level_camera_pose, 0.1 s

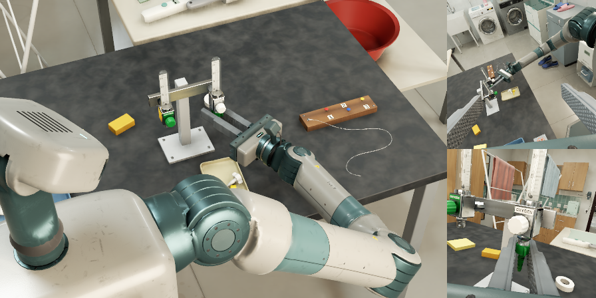R -43 1189 1273, -74 -1 67, 67 0 74, 18. L -475 744 918, 84 52 17, 13 11 -99, 128. Camera 1329, -1 72 70, 100 1 0
R489797568426499567567500574018 L381686479584552517513511401128

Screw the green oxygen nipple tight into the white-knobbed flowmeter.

R488797567406500535535500594001 L381686479584551517513511401128
